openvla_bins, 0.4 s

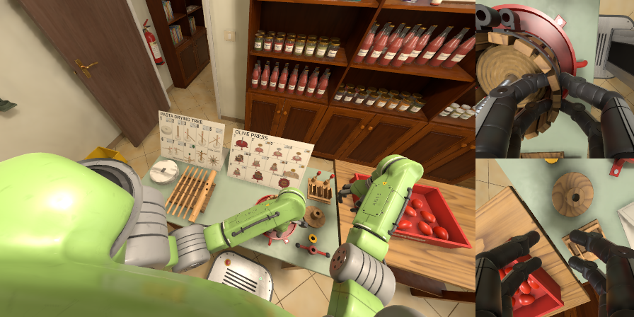R 466 184 662, 0 59 81, -68 -59 43, 34, tips 18 -25 147, 18 25 147, -18 25 147, -18 -25 147. L 156 278 667, 1 58 81, -38 75 -54, 3, tips 18 10 145, 18 -9 146, -18 -9 146, -18 10 145. Base. Head 22 54. Camera 854, 0 -59 -80

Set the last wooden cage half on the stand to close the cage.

128 128 128 128 128 128 69 128 128 128 128 128 128 128 128 128 128 128 128 132 126 129 129 121 119 0 128 128 128 128 128 128 128 128 128 128 128 128 128 128 128 128 128
